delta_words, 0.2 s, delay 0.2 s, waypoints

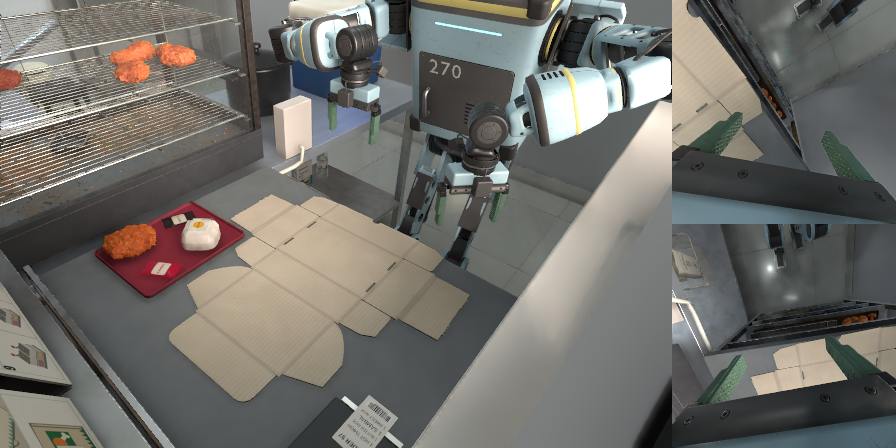R 52 455 959, 0 100 0, 79 0 -61, 110. L 293 530 715, 2 100 -3, 100 -2 10, 110. Base. Camera 630, 2 61 79, 100 -3 0

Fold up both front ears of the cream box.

R away 1 tipaway 0 L up 1 away 1 tipaway 0 B569538463
